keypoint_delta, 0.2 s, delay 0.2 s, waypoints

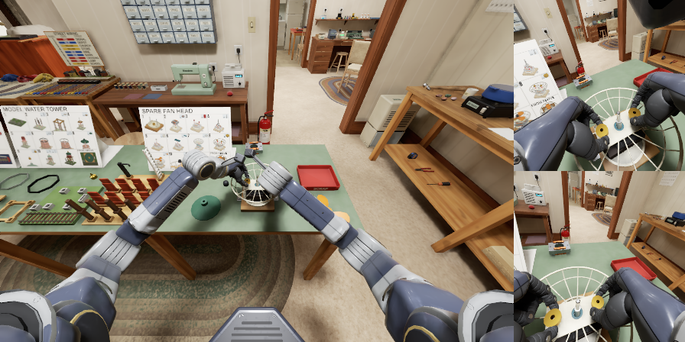R 39 494 440, -32 91 28, 64 0 77, 9, tips 15 31 124, 15 65 125, 7 45 63, -10 42 56, -22 42 51. L -43 494 442, 43 90 -5, -11 0 -99, 9, tips 16 -31 124, 16 -64 125, 7 -45 63, -10 -43 56, -22 -42 51. Base. Head 0 45. Camera 609, 0 71 71, 100 1 0

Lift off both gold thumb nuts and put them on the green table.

R500500500506500507495500493t502514496i502485496m500500500r501499501l501499500 L500501493504500522497500504t501488496i502515495m500500500r500500500l500500500 B500500500 E499500
